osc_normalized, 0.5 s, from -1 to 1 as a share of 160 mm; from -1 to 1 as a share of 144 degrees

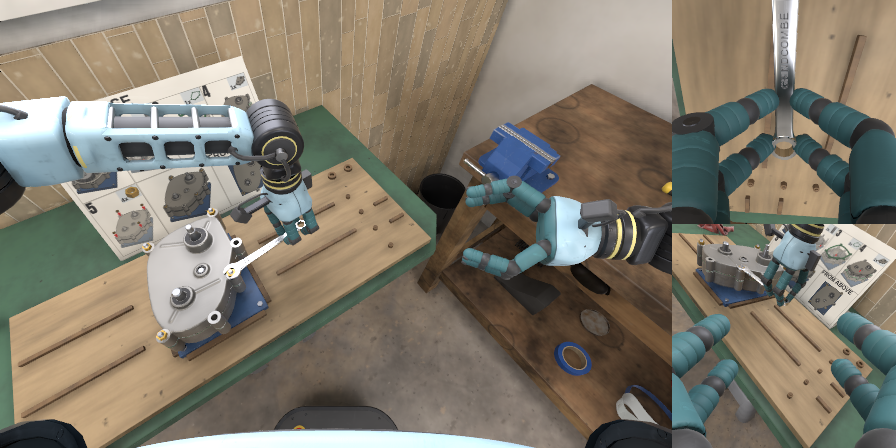R 366 -190 253, 26 93 -27, 93 -16 34, 70, tips 18 -43 129, 19 43 130, -19 43 129, -19 -43 130. L 449 81 121, 0 0 -100, 77 63 0, 6, tips 19 11 131, 19 -11 130, -19 -14 131, -19 14 130. Base. Head 0 55. Camera 127 -1 604, 57 0 -82, 0 -100 0

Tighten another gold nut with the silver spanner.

[0.000, 0.000, 0.000, 0.000, 0.000, 0.000, -0.25, 0.000, 0.000, 0.000, 0.000, 0.000, 0.000, 0.000, 0.000, 0.000, 0.000, 0.000, 0.000, -0.259, -0.125, -0.001, -0.001, 0.002, -0.138, 1.00, 0.000, 0.000, 0.000, 0.000, 0.000, 0.000, 0.000, 0.000, 0.000, 0.000, 0.000, 0.000, 0.000, 0.000, 0.000, 0.000, 0.000]
